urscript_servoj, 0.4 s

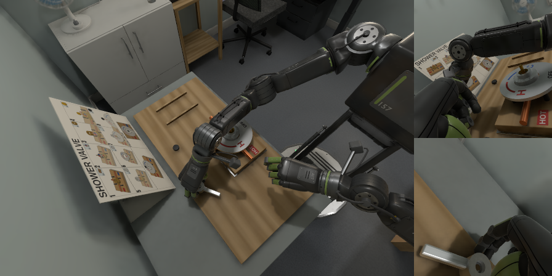R joints 60 26 -37 62 48 -69 -4, 674 -230 40, 1 0 -100, 94 35 1, 33, tips 15 19 125, 24 67 126, 6 68 126, -10 40 66, -21 39 60. L joints 86 27 -90 108 55 -33 48, 461 -111 149, 8 -44 -89, -56 72 -41, 21, tips 17 -21 106, 17 -72 107, 6 -43 74, -10 -40 66, -22 -39 59. Torso joints 394. Camera 707 -55 720, -22 -41 -88, -81 58 -7
servoj([1.0397, 0.4489, -0.6420, 1.0798, 0.8462, -1.2001, -0.0706]) # right
rq_move(166) # right
set_thumb([0.015, 0.019, 0.125]) # right
set_index([0.024, 0.067, 0.126]) # right
set_middle([0.006, 0.068, 0.126]) # right
set_ring([-0.010, 0.040, 0.066]) # right
set_little([-0.021, 0.039, 0.060]) # right
servoj([1.5023, 0.4696, -1.5658, 1.8868, 0.9632, -0.5717, 0.8307]) # left
rq_move(198) # left
set_thumb([0.017, -0.021, 0.106]) # left
set_index([0.017, -0.072, 0.107]) # left
set_middle([0.006, -0.043, 0.074]) # left
set_ring([-0.010, -0.040, 0.066]) # left
set_little([-0.022, -0.039, 0.059]) # left
set_torso([0.394])

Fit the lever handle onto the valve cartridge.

servoj([1.0456, 0.4501, -0.6406, 1.0821, 0.8483, -1.2078, -0.0696]) # right
rq_move(215) # right
set_thumb([0.017, 0.043, 0.119]) # right
set_index([0.023, 0.056, 0.122]) # right
set_middle([0.006, 0.060, 0.122]) # right
set_ring([-0.010, 0.040, 0.062]) # right
set_little([-0.020, 0.039, 0.056]) # right
set_thumb([0.017, -0.022, 0.107]) # left
set_middle([0.006, -0.044, 0.074]) # left
set_ring([-0.010, -0.040, 0.065]) # left
set_little([-0.021, -0.039, 0.059]) # left
